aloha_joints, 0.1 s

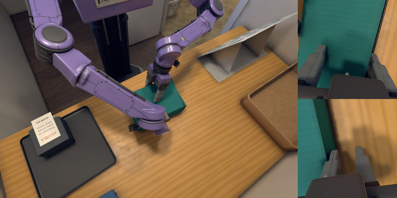R joints 88 12 67 51 -41 -71 -39, 629 -45 58, 0 31 -95, 100 -1 0, 28. L joints 62 26 107 102 -92 -93 7, 493 -19 103, 20 -31 -93, -98 -2 -21, 71. Torso joints 767. Base. Camera 748 -216 713, -35 25 -90, 46 89 7
[1.074, 0.458, 1.868, 1.784, -1.603, -1.615, 0.128, 0.76, 1.538, 0.209, 1.167, 0.899, -0.707, -1.239, -0.677, 0.30, 0.767, 0.000, 0.000, 0.000]

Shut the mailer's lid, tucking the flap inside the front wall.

[1.073, 0.456, 1.868, 1.777, -1.588, -1.617, 0.125, 0.74, 1.538, 0.209, 1.167, 0.899, -0.707, -1.239, -0.677, 0.30, 0.767, 0.000, 0.000, 0.000]
